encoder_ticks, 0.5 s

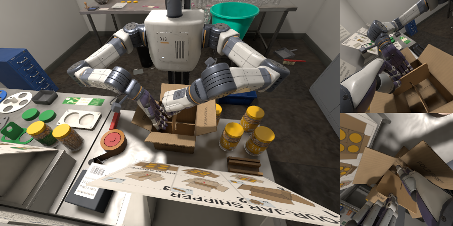R joints 78 33 -67 101 -78 67 -26, 521 50 195, 0 99 -14, 0 -14 -99, 30, tips 55 104 75, 27 143 97, 4 153 102, -17 145 98, -40 123 85. L joints 86 33 -65 84 117 -83 -35, 526 59 215, -14 -10 -98, 4 99 -10, 0, tips 15 -40 124, 23 -54 125, 7 -53 125, -10 -43 56, -22 -41 51. Torso joints 547. Base. Camera 883 122 635, -63 -14 -76, -16 99 -5
2933,2428,1283,3202,1162,2806,1749,30,55,104,75,27,143,97,4,153,102,-17,145,98,-40,123,85,3027,2423,1307,3009,3381,1104,1644,0,15,-40,124,23,-54,125,7,-53,125,-10,-43,56,-22,-41,51,547,0,0,2048

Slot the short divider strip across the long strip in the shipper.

2931,2428,1282,3202,1161,2805,1748,30,55,104,75,27,144,96,4,153,102,-17,145,98,-40,123,86,2994,2431,1286,3022,3371,1133,1613,0,17,-52,120,22,-48,123,6,-46,122,-10,-42,56,-21,-41,52,548,0,0,2048
